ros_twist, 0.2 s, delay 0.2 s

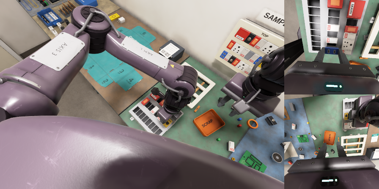R 352 -196 304, 0 1 -100, 50 87 1, 33. L 340 -31 98, 0 1 -100, 86 -50 0, 44. Base. Camera 116 15 713, 44 14 -89, 30 -95 0

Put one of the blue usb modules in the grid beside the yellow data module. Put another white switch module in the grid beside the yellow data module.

right_twist: {linear: {x: 0.000, y: 0.000, z: 0.000}, angular: {x: 0.00, y: 0.00, z: 0.00}}
right_gripper: {position: 0.033}
left_twist: {linear: {x: -0.001, y: -0.002, z: 0.000}, angular: {x: 0.00, y: 0.00, z: 0.00}}
left_gripper: {position: 0.034}
cmd_vel: {linear: {x: 0.000, y: 0.000}, angular: {z: 0.00}}
